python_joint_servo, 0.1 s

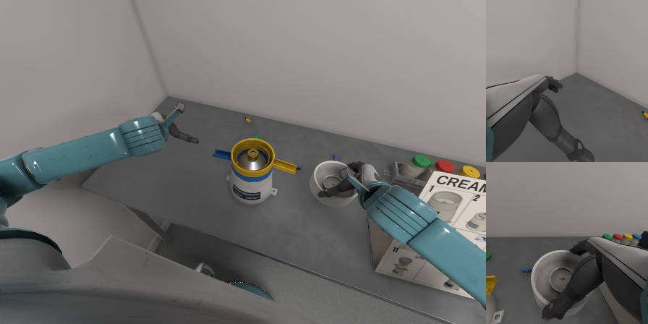R joints 40 40 -59 127 8 -82 110, 472 -122 139, 28 46 -84, 85 -52 0, 96, tips 15 -19 119, 21 112 120, 4 112 123. L joints 22 63 -35 131 10 -88 134, 473 353 172, 58 -21 -79, -33 -94 0, 96, tips 15 28 114, 21 -121 114, 4 -122 115. Torso joints 343. Base. Head 20 53. Camera 126 25 591, 57 20 -80, 34 -94 0
right.servo_j([0.694, 0.705, -1.033, 2.209, 0.143, -1.433, 1.918])
right.gripper.move(0.096)
right.move_thumb(0.015, -0.019, 0.119)
right.move_index(0.021, 0.112, 0.120)
right.move_middle(0.004, 0.112, 0.123)
left.servo_j([0.384, 1.100, -0.605, 2.287, 0.169, -1.530, 2.339])
left.gripper.move(0.096)
left.move_thumb(0.015, 0.028, 0.114)
left.move_index(0.021, -0.121, 0.114)
left.move_middle(0.004, -0.122, 0.115)
torso.move(0.343)
base.move(0.000, 0.000, 0.000)
head.move(0.342, 0.927)

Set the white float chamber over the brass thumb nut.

right.servo_j([0.811, 0.737, -0.984, 2.272, 0.356, -1.423, 1.782])
right.move_thumb(0.014, -0.003, 0.123)
right.move_index(0.021, 0.100, 0.124)
right.move_middle(0.004, 0.102, 0.124)
left.servo_j([0.385, 1.100, -0.604, 2.286, 0.170, -1.530, 2.338])
left.move_thumb(0.015, 0.028, 0.113)
